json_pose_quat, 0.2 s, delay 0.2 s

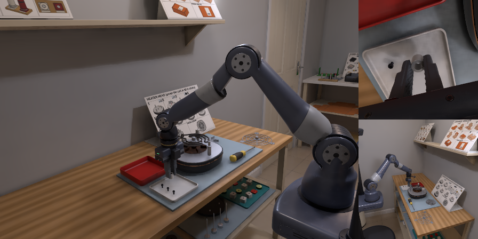R 555 205 56, 1 0 -100, -2 -100 0, 19. Base. Camera -108 803 571, 67 -67 -31, -72 -69 -5
{"arm": {"position": [0.555, 0.205, 0.056], "rotation": [0.002, -1.000, 0.011, -0.005], "gripper": 0.019}, "base": [0.000, 0.000, 0.000]}

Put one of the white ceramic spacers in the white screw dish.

{"arm": {"position": [0.555, 0.204, 0.047], "gripper": 0.000}}
